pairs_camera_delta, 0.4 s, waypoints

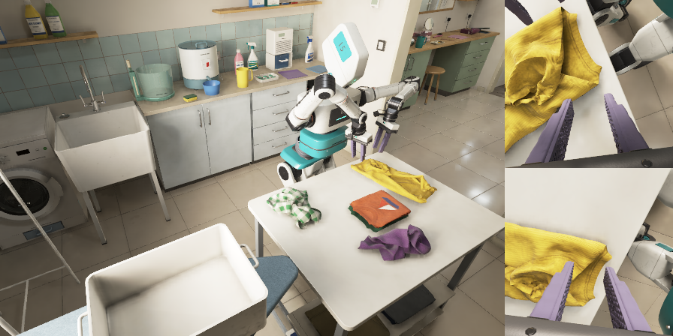R 569 -61 1578, 23 72 66, -62 -41 67, 43. L 702 -111 1639, -13 86 50, -24 -51 82, 45. Base. Camera 952, -3 -82 -57

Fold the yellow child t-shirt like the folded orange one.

R: position x=-8 y=+5 z=+9 rotation rx=+1.4 ry=+3.7 rz=+3.2 grip=+3 | L: position x=-24 y=+13 z=+2 rotation rx=+1.3 ry=-17.3 rz=-8.8 | base forward=+0 left=+0 turn_left=+0.0
